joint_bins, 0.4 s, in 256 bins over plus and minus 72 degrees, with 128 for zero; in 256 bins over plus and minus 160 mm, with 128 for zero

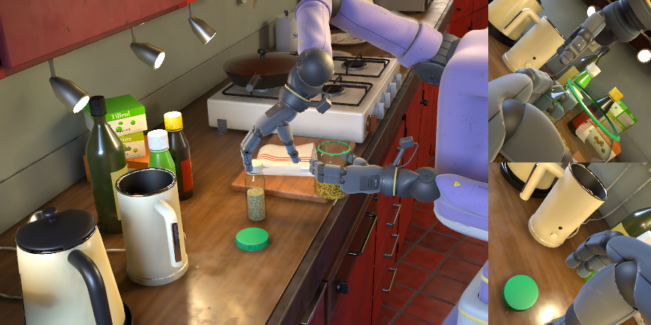R joints -34 131 34 104 79 -66 90, 549 -391 173, -1 2 -100, 76 -65 -2, 82, tips 17 -8 105, 26 89 107, 7 89 107. L joints 56 -17 -76 69 -12 -11 146, 414 -338 130, -28 -96 1, -96 28 0, 71, tips 17 5 105, 26 -82 107, 7 -82 107. Torso joints 339. Camera 1391 261 666, -69 -59 -42, -63 77 -5

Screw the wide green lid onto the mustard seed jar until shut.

96 144 134 100 129 119 164 253 128 128 128 128 128 128 128 128 128 128 128 128 128 128 128 128 174 128 128 128 128 129 127 128 128 128 128
